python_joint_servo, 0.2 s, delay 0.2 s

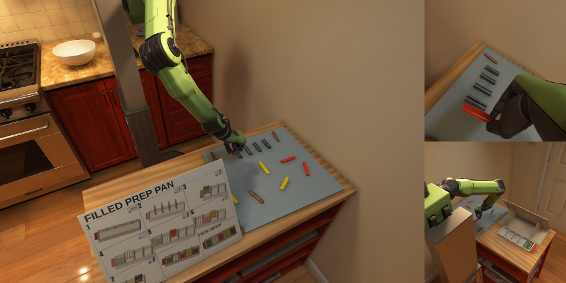R joints -56 62 84 6 69, 179 -505 89, -6 7 -100, 99 -10 -6, 0, tips 15 36 125, 16 57 126, 6 43 66, -10 41 58. Torso joints 927. Base. Camera -200 -1113 830, 31 65 -69, 90 -44 -1
arm.servo_j([-0.984, 1.082, 1.464, 0.103, 1.199])
arm.gripper.move(0.000)
arm.move_thumb(0.015, 0.036, 0.125)
arm.move_index(0.016, 0.057, 0.126)
arm.move_middle(0.006, 0.043, 0.066)
arm.move_ring(-0.010, 0.041, 0.058)
torso.move(0.927)
base.move(0.000, 0.000, 0.000)

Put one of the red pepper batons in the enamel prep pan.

arm.servo_j([-0.870, 1.093, 1.508, -0.097, 0.962])
arm.move_thumb(0.016, 0.045, 0.122)
arm.move_index(0.018, 0.047, 0.123)
arm.move_middle(0.007, 0.044, 0.065)
